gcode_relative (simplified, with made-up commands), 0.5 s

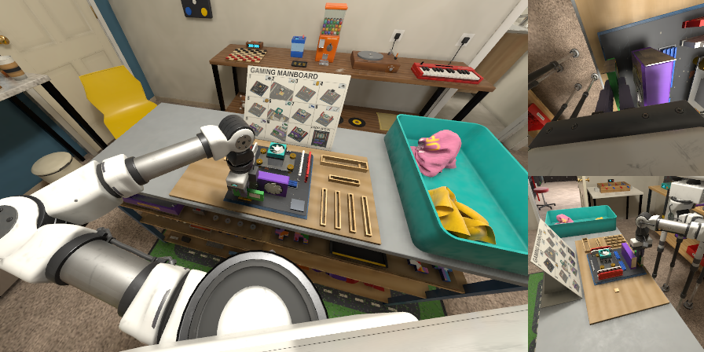R 569 17 902, 0 0 -100, 94 -35 0, 11. Base. Camera 246 -9 1368, 63 -7 -77, -11 -99 0

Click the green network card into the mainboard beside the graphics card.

G91 G1 X2.2 Y0.0 Z-8.6 A-0.4 B0.1 C0.0 S0.0
